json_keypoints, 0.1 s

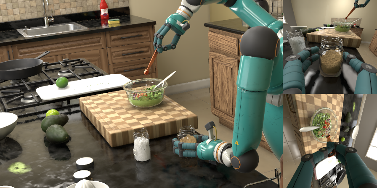R 505 38 243, 50 44 -75, 48 58 66, 0, tips 0 -1 142, 12 0 144, -12 4 146. L 299 401 43, 84 -54 -9, -54 -84 -1, 61, tips 0 42 145, 12 -36 147, -12 -36 147. Camera -106 1622 599, 39 -87 -30, -92 -38 -8
{"right": {"points": [445.9, -14.6, 333.0, 500.6, 32.1, 236.5, 510.3, 43.7, 249.6], "thumb": [0.0, -1.4, 142.4], "index": [11.5, -0.2, 143.9], "middle": [-11.5, 4.0, 145.6]}, "left": {"points": [198.2, 465.5, 53.8, 277.1, 367.2, 42.1, 320.7, 435.4, 43.2], "thumb": [0.0, 41.8, 144.9], "index": [11.5, -36.1, 146.8], "middle": [-11.5, -36.5, 147.0]}}

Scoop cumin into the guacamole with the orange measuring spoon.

{"right": {"points": [464.2, -26.5, 328.7, 518.2, 25.8, 234.6, 529.6, 34.8, 248.3], "thumb": [0.0, 22.8, 125.3], "index": [11.5, -18.3, 132.7], "middle": [-11.5, -19.8, 131.9]}, "left": {"points": [195.2, 466.9, 55.1, 263.5, 351.8, 43.2, 328.5, 453.4, 45.0], "thumb": [0.0, 60.9, 145.5], "index": [11.5, -57.6, 146.8], "middle": [-11.5, -57.7, 146.9]}}
